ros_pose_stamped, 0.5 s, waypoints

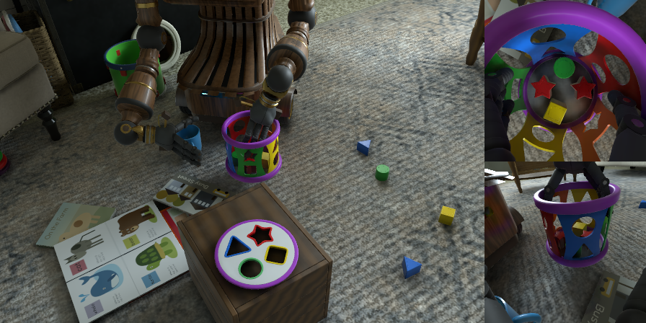R 360 -1 181, -36 90 -24, 93 37 0, 126, tips 0 -102 125, 23 103 129, 0 103 129, -23 103 129. L 324 151 178, 9 -41 -91, -98 -21 0, 126, tips 0 67 146, 23 -71 145, 0 -83 142, -23 -77 144. Camera 1369 489 1070, -70 -25 -67, -27 96 -8
right_pose: {position: {x: 0.3600, y: -0.0010, z: 0.1806}, orientation: {x: -0.441, y: -0.652, z: -0.346, w: 0.510}}
right_gripper: {position: 0.1261}
right_thumb: {thumb_x: 0.0000, thumb_y: -0.1023, thumb_z: 0.1250}
right_index: {index_x: 0.0230, index_y: 0.1027, index_z: 0.1286}
right_middle: {middle_x: 0.0000, middle_y: 0.1027, middle_z: 0.1286}
right_ring: {ring_x: -0.0230, ring_y: 0.1027, ring_z: 0.1286}
left_pose: {position: {x: 0.3236, y: 0.1510, z: 0.1777}, orientation: {x: 0.758, y: -0.616, z: 0.169, w: 0.135}}
left_gripper: {position: 0.1261}
left_thumb: {thumb_x: 0.0000, thumb_y: 0.0668, thumb_z: 0.1463}
left_index: {index_x: 0.0230, index_y: -0.0714, index_z: 0.1449}
left_middle: {middle_x: 0.0000, middle_y: -0.0827, middle_z: 0.1421}
left_ring: {ring_x: -0.0230, ring_y: -0.0765, ring_z: 0.1440}

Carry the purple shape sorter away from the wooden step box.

right_pose: {position: {x: 0.3554, y: 0.0099, z: 0.1707}, orientation: {x: -0.441, y: -0.652, z: -0.346, w: 0.510}}
right_thumb: {thumb_x: 0.0000, thumb_y: -0.1026, thumb_z: 0.1247}
right_index: {index_x: 0.0230, index_y: 0.1026, index_z: 0.1287}
right_middle: {middle_x: 0.0000, middle_y: 0.1026, middle_z: 0.1287}
right_ring: {ring_x: -0.0230, ring_y: 0.1026, ring_z: 0.1287}
left_pose: {position: {x: 0.3090, y: 0.0992, z: 0.1398}, orientation: {x: 0.716, y: -0.664, z: 0.157, w: 0.148}}
left_gripper: {position: 0.1257}
left_thumb: {thumb_x: 0.0000, thumb_y: 0.0784, thumb_z: 0.1420}
left_index: {index_x: 0.0230, index_y: -0.0822, index_z: 0.1405}
left_middle: {middle_x: 0.0000, middle_y: -0.0830, middle_z: 0.1419}
left_ring: {ring_x: -0.0230, ring_y: -0.0865, ring_z: 0.1389}
